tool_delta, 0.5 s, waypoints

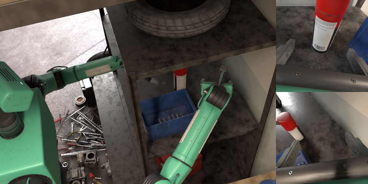R 212 1052 932, 16 54 82, 98 0 -19, 95. L 3 1244 1178, 89 45 -13, -14 -1 -99, 110. Camera 1343, -8 75 65, 100 10 0

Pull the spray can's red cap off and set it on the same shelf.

R502502504499500500500 L499500506500500500500
